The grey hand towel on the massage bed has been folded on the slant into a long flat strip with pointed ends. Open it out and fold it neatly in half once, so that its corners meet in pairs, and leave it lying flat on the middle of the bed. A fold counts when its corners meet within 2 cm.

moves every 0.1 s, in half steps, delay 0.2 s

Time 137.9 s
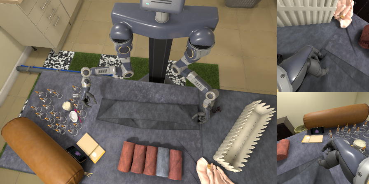C566 R399743337548571448423506437017t515524624i515569625m506544574r490540566l478539560e461739402 L587776312432569476436459565020t515478624i515430626m506457574r490460566l479461560e560736406

Li500498500m500500501r499500500
Lt499502500i499496500m500500501r500500501l500500501
hold
hold
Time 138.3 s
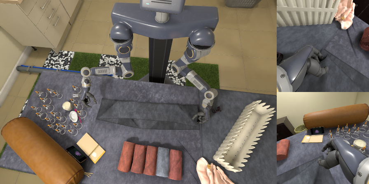C566 R399743337548571449423506437017t515524624i515569625m506544574r490540566l478539560e461739402 L587776312433570474434460564016t515475624i516432625m506457574r490460566l478461559e559735406

hold
L503502499t500497500i500502500
L504502495i500503500
L504502495i500502500
L506502496t500496500i500504500
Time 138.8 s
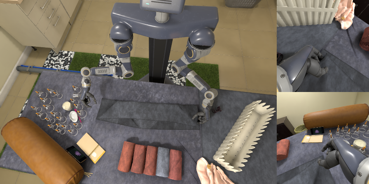C566 R399743337548571448423506437017t515524624i515569625m506544574r490540566l478539560e461739402 L587776312433570475434460564016t515475624i515432625m506457574r490460566l478461560e559735406

L506502496i500504500
L505502498t500497500i500504500
L505502498t500497500i500504500
L503504497t500497500i500504500
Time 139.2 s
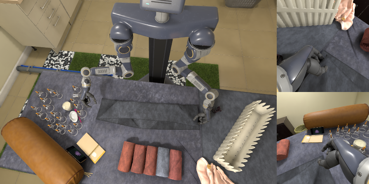C566 R399743337548571448423506437017t515524624i515569625m506544574r490540566l478539560e461739402 L588776311433570475434460564010t515471624i515436625m506457574r490460566l478461560e560736405

L503504497t500497500i500504500
L503504497t500497500i501505500
Lt500497500
L502502501t500497500
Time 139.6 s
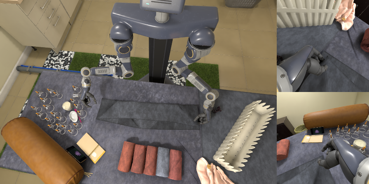C566 R399743337548571448423506437017t515524624i515569625m506544574r490540566l478539560e461739402 L589777310433570475434460564004t515468624i516441625m506457574r490460566l478461560e560736404

Lt500497500i500505500
Lt500496500
Li501505500
Lt500496500i501505499
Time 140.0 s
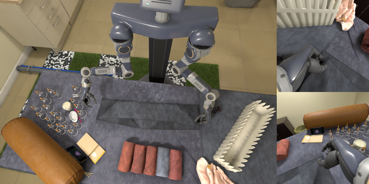C566 R399743337548571448423506437017t515524624i515569625m506544574r490540566l478539560e461739402 L589777310433570475434460564000t515464624i516445626m506457574r490460566l478461560e561736403

Lt500496500i501506498
Lt500495500
Lt500494500
Lt500496499i500504499
Lt500491497i501509498m500500498r500500498l501500499
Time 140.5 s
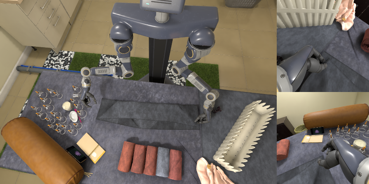C566 R399743337548571448423506437017t515524624i515569625m506544574r490540566l478539560e461739402 L589777310433570475434460564000t515462625i517448626m506457574r490460566l478461560e561736403

Lt501487495i502514495m500500497r500500497l501500497
Lt501485495i502514495m500500497
Lt501483495i502514495m500500497r500500497l501500497
Lm500500497r500500497l501499497
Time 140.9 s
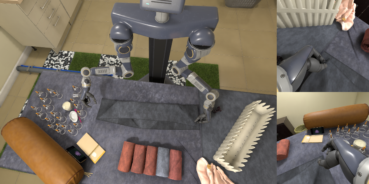C566 R399743337548571448423506437017t515524624i515569625m506544574r490540566l478539560e461739402 L589777310433570475434460564000t515463625i517450625m506457572r490460564l479461558e561736403

Lm500500497
Lt501483494m500500497r500500497l500500498
Lm500500497l500500498
Lm500500497r500499497l500500498
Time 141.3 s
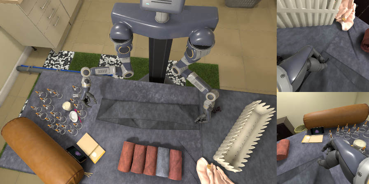C566 R399743337548571448423506437017t515524624i515569625m506544574r490540566l478539560e461739402 L589777310433570475434460564000t515462626i516449626m506457569r490460561l479460555e561736403

Lm500500497l500499498
hold
Lm500499498r499499499
Lr499499499l500499499
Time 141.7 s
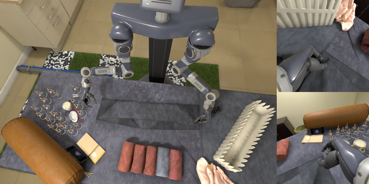C566 R399743337548571448423506437017t515524624i515569625m506544574r490540566l478539560e461739402 L589777310433570475434460564000t515462625i517449626m506456565r491459558l479460552e561736403

Lm500499499
Lr500499499
Lr500498499
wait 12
L502502492
L502502486
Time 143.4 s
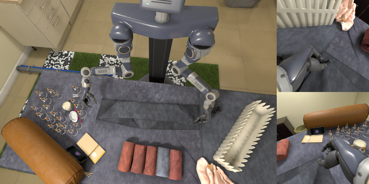C566 R399743337548571448423506437017t515524624i515569625m506544574r490540566l478539560e461739402 L589777310433570475434460564000t515461625i517449625m506455563r490457556l478458551e561736403

L503502484
L503502484
L501502483
L501502483
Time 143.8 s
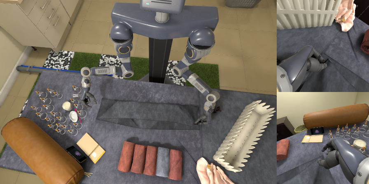C566 R399743337548571448423506437017t515524624i515569625m506544574r490540566l478539560e461739402 L590777307433570475434460564000t514461625i517449626m506455563r490457556l478458551e562737401

hold
hold
hold
hold
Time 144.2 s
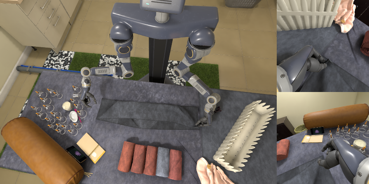C566 R399743337548571448423506437017t515524624i515569625m506544574r490540566l478539560e461739402 L590777304433570475434460564000t514461625i517449626m506455563r490457556l478458551e563738398

L504504500
L507506499
L507504499
L505504503t502484495
Lt502488496i502510496m500500502r500501502l500501501
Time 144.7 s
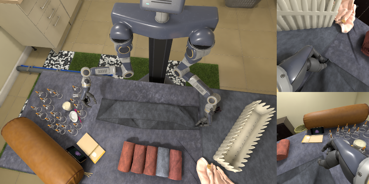C566 R399743337548571448423506437017t515524624i515569625m506544574r490540566l478539560e461739402 L591777304433570475434460564000t514461625i517449626m506455563r490457556l478458551e563738398

L497502505t501495498i500502499m500501507r500501504l501502506
L496500505t501505499i499492500m500501507r500503507l501502505
L496498505t501501500i499496500m500500506r500502507l500501503
L496498505t502508499i499489499m500500506r500501505l500500502
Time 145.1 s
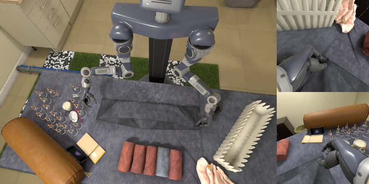C566 R399743337548571448423506437017t515524624i515569625m506544574r490540566l478539560e461739402 L591777304433570475434460564000t514461625i516447626m506456567r490458559l479460554e563738398

L497500505t500503500i499496500m500501504r500500502l500500502
L500500504t500508500i499492500m500500502r500500502
L505500504m500500501l500500502
L511502501
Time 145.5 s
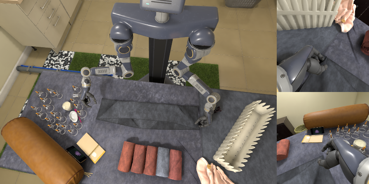C566 R399743337548571448423506437017t515524624i515569625m506544574r490540566l478539560e461739402 L590777305433570475434460564004t515467624i515439625m507457574r490460565l478461557e563737399

L517502497
L521502497l501500501
L523502497
L523500497
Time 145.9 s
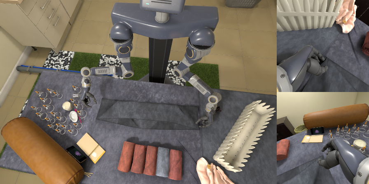C566 R399743337548571448423506437017t515524624i515569625m506544574r490540566l478539560e461739402 L592777305433570475434460564011t515472625i515435626m507456575r490460566l478461559e563738398

L521500498
L523498497
L523498497
L521496498
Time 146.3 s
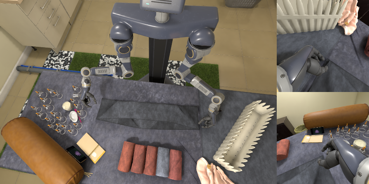C566 R399743337548571448423506437017t515524624i515569625m506544574r490540566l478539560e461739402 L597776304433570475434460564011t515472625i515435626m507456575r490460566l479461559e564738394

L516494499
L509496500
hold
hold
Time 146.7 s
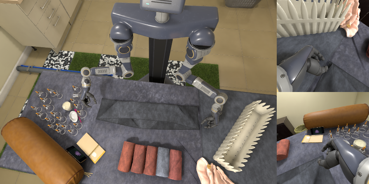C566 R399743337548571448423506437017t515524624i515569625m506544574r490540566l478539560e461739402 L601775303433570474434460564011t515472625i515435626m507456575r490460566l479461559e565739390

L504478502t500503500i500496500
L505452503t500509500i500491500
L506436507497500501500
L505428513494502499500
